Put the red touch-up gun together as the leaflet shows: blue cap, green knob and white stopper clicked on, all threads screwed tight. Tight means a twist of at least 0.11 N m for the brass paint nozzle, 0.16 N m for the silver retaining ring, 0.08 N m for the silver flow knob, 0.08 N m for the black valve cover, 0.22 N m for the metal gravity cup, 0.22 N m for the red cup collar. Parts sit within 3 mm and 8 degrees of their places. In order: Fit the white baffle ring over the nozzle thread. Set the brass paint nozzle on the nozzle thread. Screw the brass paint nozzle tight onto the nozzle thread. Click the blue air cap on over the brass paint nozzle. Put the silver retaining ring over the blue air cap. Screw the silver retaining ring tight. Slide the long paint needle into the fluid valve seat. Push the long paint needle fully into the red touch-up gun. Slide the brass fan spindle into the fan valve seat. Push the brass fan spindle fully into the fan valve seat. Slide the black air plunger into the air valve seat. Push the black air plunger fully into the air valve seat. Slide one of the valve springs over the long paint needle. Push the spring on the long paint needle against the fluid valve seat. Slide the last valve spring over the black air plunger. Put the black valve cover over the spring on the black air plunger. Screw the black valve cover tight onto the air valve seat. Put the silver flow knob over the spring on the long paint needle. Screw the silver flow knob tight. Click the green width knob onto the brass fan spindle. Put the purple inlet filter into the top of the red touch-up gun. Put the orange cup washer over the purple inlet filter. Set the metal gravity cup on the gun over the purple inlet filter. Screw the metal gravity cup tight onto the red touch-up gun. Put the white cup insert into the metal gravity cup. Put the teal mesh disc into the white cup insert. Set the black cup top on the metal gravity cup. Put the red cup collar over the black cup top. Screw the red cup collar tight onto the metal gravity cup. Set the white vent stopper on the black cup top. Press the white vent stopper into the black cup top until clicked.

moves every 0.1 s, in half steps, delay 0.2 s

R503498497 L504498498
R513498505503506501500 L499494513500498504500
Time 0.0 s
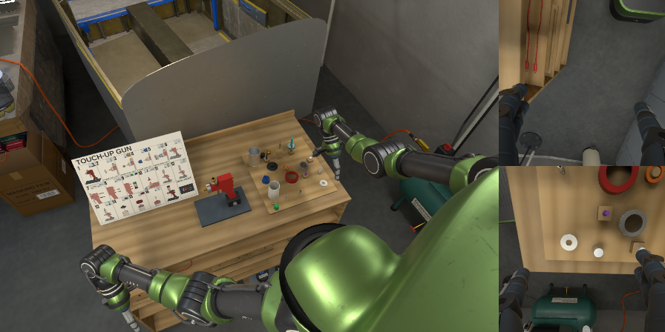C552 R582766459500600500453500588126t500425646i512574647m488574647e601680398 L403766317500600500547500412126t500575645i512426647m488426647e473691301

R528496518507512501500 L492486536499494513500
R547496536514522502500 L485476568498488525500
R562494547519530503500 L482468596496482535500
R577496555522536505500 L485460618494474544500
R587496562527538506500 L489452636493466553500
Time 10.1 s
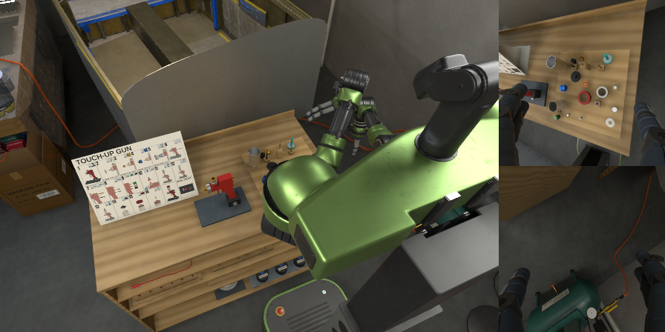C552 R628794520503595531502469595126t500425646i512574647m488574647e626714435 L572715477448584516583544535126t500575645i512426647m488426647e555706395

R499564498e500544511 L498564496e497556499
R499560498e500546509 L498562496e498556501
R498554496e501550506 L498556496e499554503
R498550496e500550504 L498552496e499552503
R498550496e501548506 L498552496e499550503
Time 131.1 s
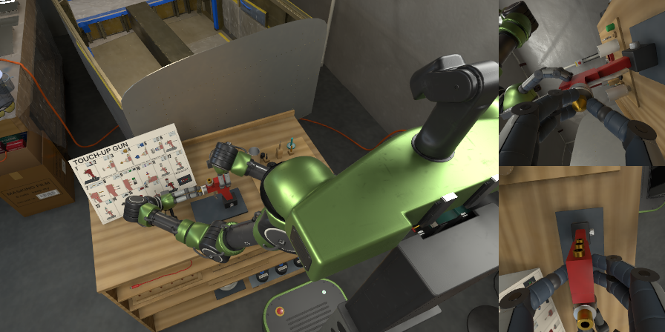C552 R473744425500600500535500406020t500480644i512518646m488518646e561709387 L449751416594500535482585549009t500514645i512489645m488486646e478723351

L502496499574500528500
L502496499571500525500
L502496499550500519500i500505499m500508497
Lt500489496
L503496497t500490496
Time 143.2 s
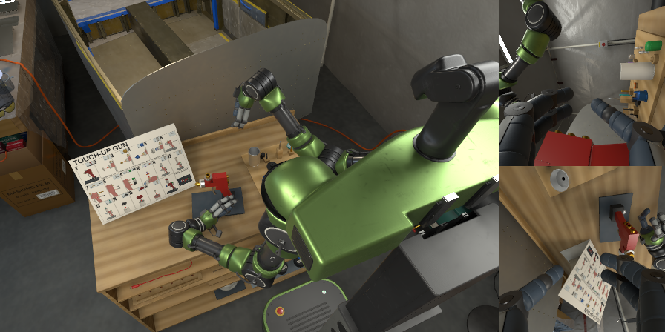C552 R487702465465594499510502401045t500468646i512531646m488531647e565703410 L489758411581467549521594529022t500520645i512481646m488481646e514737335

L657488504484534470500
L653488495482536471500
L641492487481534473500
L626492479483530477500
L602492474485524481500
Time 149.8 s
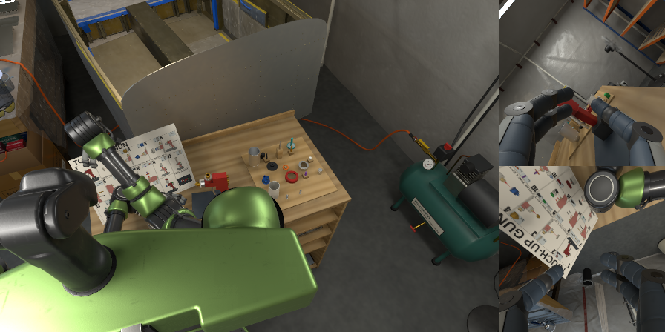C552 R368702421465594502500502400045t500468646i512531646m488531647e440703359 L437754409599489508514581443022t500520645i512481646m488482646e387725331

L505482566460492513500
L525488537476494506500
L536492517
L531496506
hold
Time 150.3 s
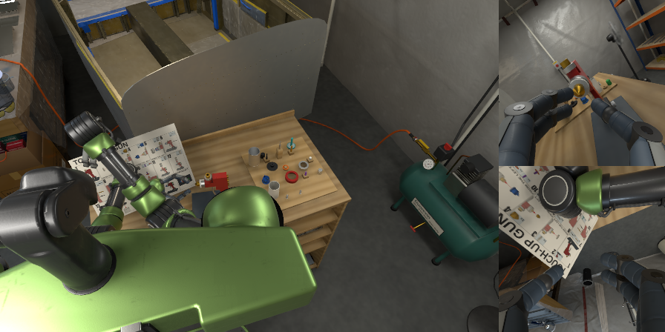C552 R368702421465594502500502400045t500468646i512531646m488531647e440703359 L439751424599500513510564424022t500520645i512481646m488482646e387712347

hold
hold
hold
hold
hold
hold
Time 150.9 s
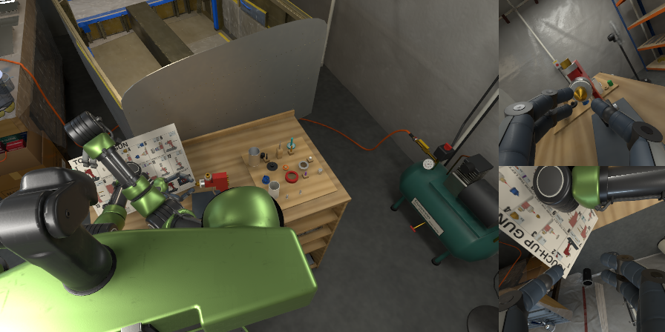C552 R368702421465594502500502400045t500468646i512531646m488531647e440703359 L441751424599500514511564424022t500520645i512481646m488482646e388712348

L502498495
hold
hold
L501498497
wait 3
L510498498
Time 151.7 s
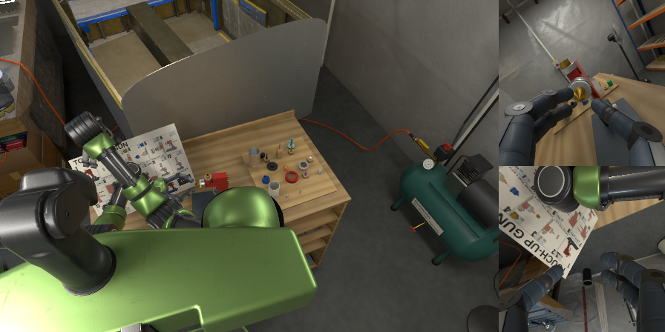C552 R368702421465594502500502400045t500468646i512531646m488531647e440703359 L441751424599500514511564424022t500520645i512481646m488482646e388712347

L516498497
L523498498
L526498499
L523498498
L519498498
L512498497
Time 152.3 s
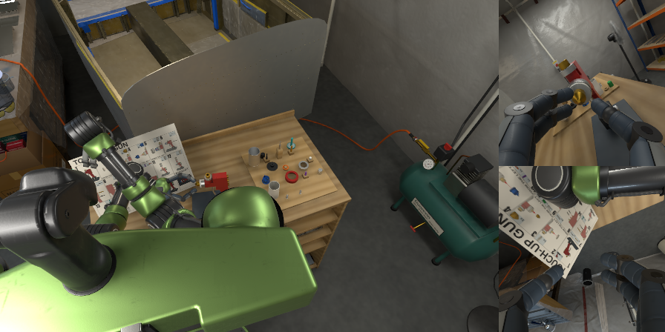C552 R368702421465594502500502400045t500468646i512531646m488531647e440703359 L444751424599500514511564424022t500520645i512481646m488482646e390712348

hold
hold
hold
L503496497t500496500i500504500m500503500
L503494497t500495500m500504500
Li500505500
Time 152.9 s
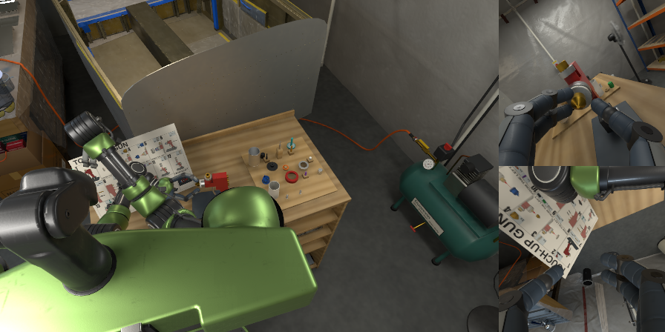C552 R368702421465594502500502400045t500468646i512531646m488531647e440703359 L446751424599500514511564424021t500519645i512482646m488482646e390712348

Lt500495500i500505500m500504500
Lt500496500i500505500m500499500
Lt500496498i500503499m500503499
Lt500490495i500507496m500508497
Lt500487493i500510495m500512496
Lm500511496
Lt500488495i500510496m500511496
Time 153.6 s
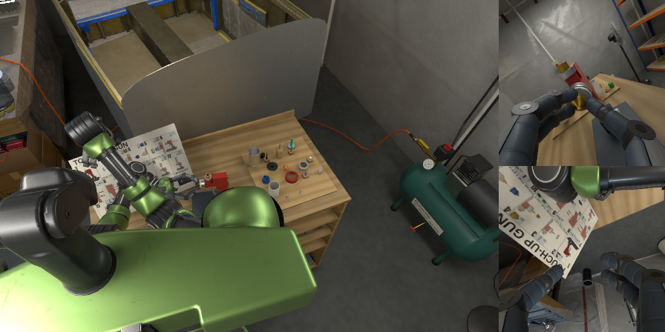C552 R368702421465594502500502400045t500468646i512531646m488531647e440703359 L446751424599500514511564424009t500513644i512487646m488486646e390712347

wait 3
L500498500540502506500
L500498500580502512500
L500500500610500516500
L500498500622500518500t500485493i500511496m500510496
L500498500624500517500t500483493i500513495m500511496
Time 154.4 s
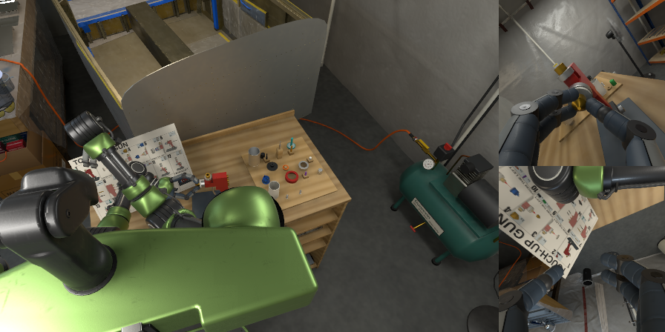C552 R368702421465594502500502400045t500468646i512531646m488531647e440703359 L446751424599500513507582443008t500513644i512488646m488488645e391718341

L500498500626500516500t500482491i500515494m500512495
L500496500626500516500
L502496499626500516500
L502496499626500516500
L501496497624500517500i500517493m500509496
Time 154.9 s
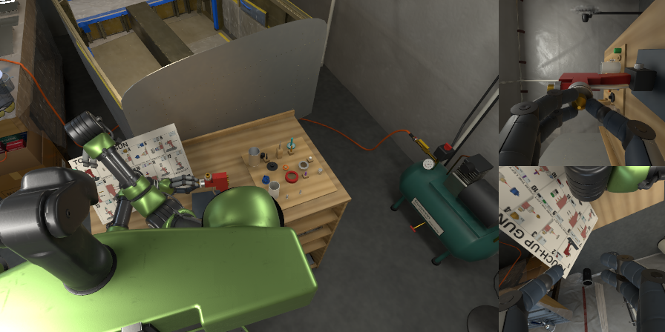C552 R368702421465593502500502400045t500468646i512531646m488531647e440703359 L446751425599500513496596527007t500512644i512487646m488489645e391728325

L500496496621498516500
L500496496614498515500i500520491m500504497
L500498496586498512500m500502499
L500500496551498506500m500499500
L500502496
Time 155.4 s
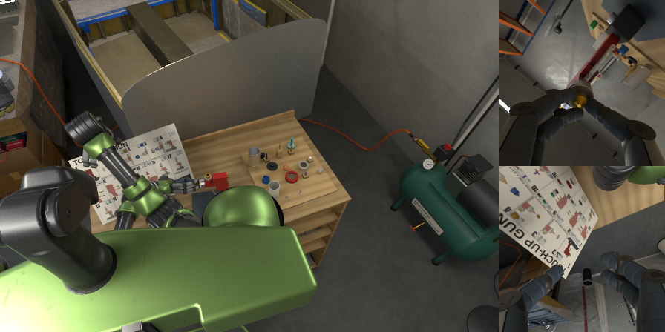C552 R368702421465593502500502400045t500468646i512531646m488531647e440703359 L446750426599501512489541590004t500512644i512485647m488497642e392732316

Lt500482492i500523490m500497502
hold
hold
L501498497500500500500
Li500524489
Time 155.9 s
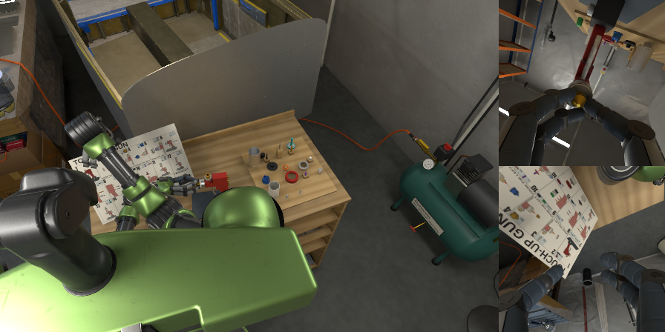C552 R368702421465594502500502400045t500468646i512531646m488531647e440703359 L446750426599501513487527595003t500511644i512484647m488497643e392732316

hold
hold
Li500525488m500496502
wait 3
Lt500486493i500522490
Lt500494498i500510497m500498501
Lt500501500i500499500m500499500
Lt500502500i500498500m500498500
Lt500503500i500497500m500496501
Lt500503500i500497500m500494501
Lt500506500i500496499m500486502
Lt500506501i500499499m500482504
Li500501499m500480505
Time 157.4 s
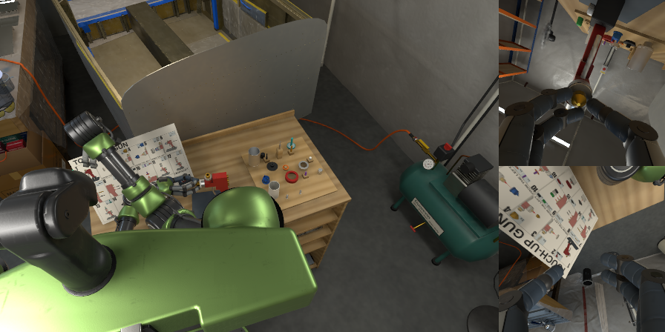C552 R368702421465594502500502400045t500468646i512531646m488531647e440703359 L446750426599500513487527595012t500516644i512479647m488494642e392732316

Lt500503501m500489503
L502498499m500498501
Lm500503500
hold
hold
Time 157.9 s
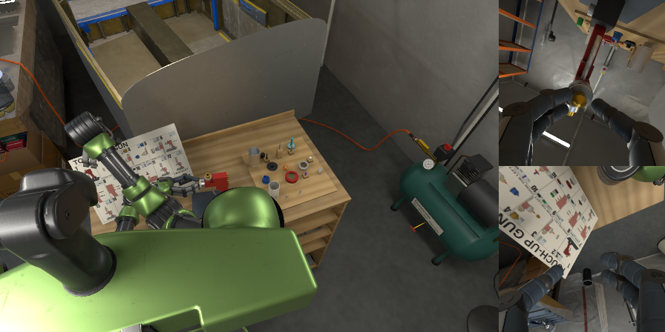C552 R368702421465594502500502400045t500468646i512531646m488531647e440703359 L446750426599500513487527595025t500521645i512480647m488478647e392732316

hold
hold
L502498499
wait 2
L503502497465500496500
L504504494431500492500
L504504494400500488500
L502504495389500486500
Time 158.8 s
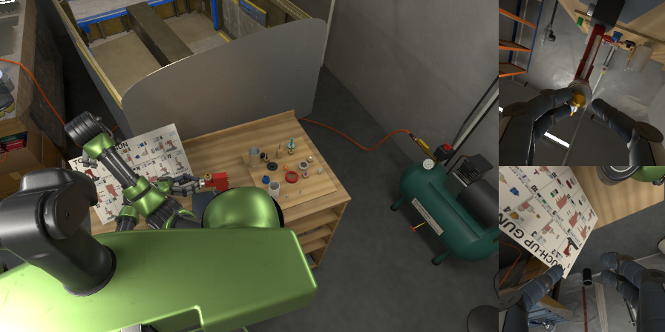C552 R368702421465594502500502400045t500468646i512531646m488531647e440703359 L446750426599500513488536593024t500521645i512480647m488480646e392731317

L499502498407498489500
L499500498442498493500
L500498500
hold
hold
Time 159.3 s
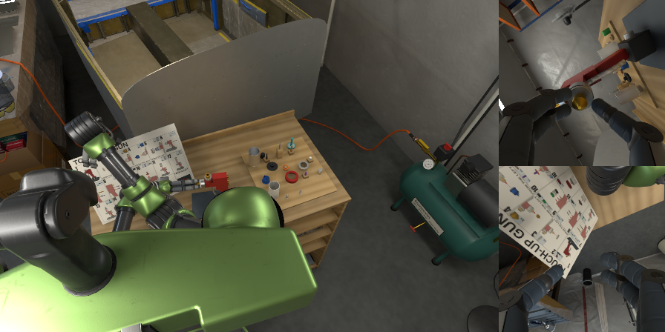C552 R368702421465594502500502400045t500468646i512531646m488531647e440703359 L446751425599500513492583555024t500521645i512480647m488480646e392729322

L503498497461500496500
L502500495421500489500
L503500497388500484500
L500500496383500484500
L501498497414500490500
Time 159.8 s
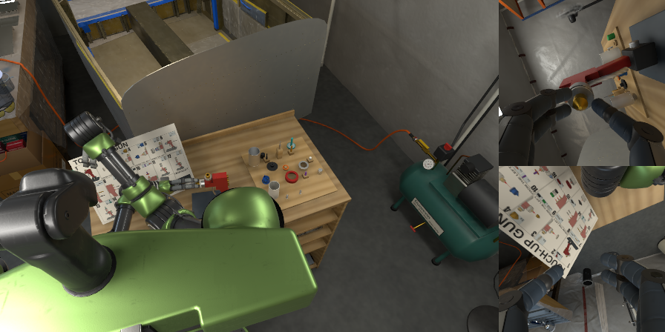C552 R368701420465594502500502400045t500468646i512531646m488531647e440703359 L446751425599500514496595530024t500521645i512480647m488480646e391727327

hold
L503498497485502500500
hold
hold
hold
